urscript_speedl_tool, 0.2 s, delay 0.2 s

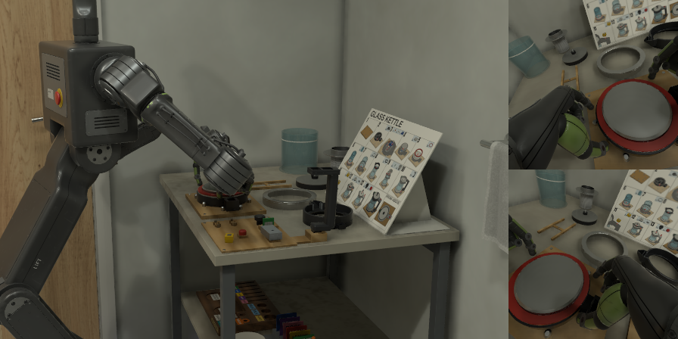R -58 576 2037, -18 91 37, 90 0 44, 47, tips 15 5 124, 15 89 125, 6 43 72, -10 41 64, -21 39 58. L -130 575 2180, 14 94 -30, -91 0 -42, 42, tips 15 -8 124, 15 -86 125, 6 -44 69, -10 -41 61, -22 -40 55. Base. Camera 623, 0 24 97, 100 0 0

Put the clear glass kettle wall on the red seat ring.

speedl(in_tool([0.000, 0.001, -0.004, 0.00, 0.00, 0.00]), a=5) # right
rq_move(131) # right
set_thumb([0.000, 0.000, 0.000]) # right
set_index([0.000, 0.000, 0.000]) # right
set_middle([0.000, 0.000, 0.000]) # right
set_ring([0.000, 0.000, 0.000]) # right
set_little([0.000, 0.000, 0.000]) # right
speedl(in_tool([0.000, -0.002, -0.007, 0.00, 0.00, 0.00]), a=5) # left
rq_move(129) # left
set_thumb([0.000, 0.000, 0.000]) # left
set_index([0.000, 0.000, 0.000]) # left
set_middle([0.000, 0.000, 0.000]) # left
set_ring([-0.003, -0.003, 0.005]) # left
set_little([-0.002, -0.002, 0.006]) # left
set_base([0.000, 0.000, 0.00])
